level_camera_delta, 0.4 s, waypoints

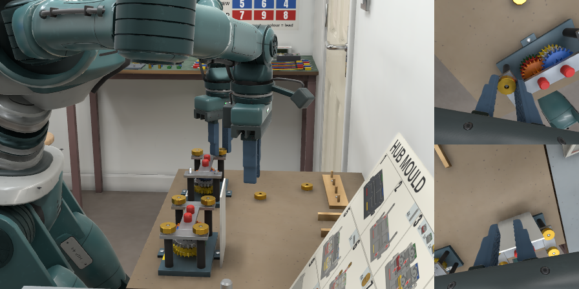R 55 335 970, 0 100 0, -23 0 -97, 21. L 6 399 1324, 0 100 0, -77 0 -64, 25. Base. Camera 485, 0 28 96, 100 1 0

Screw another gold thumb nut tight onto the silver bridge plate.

R500500500 L500500499500545500515 B500500500
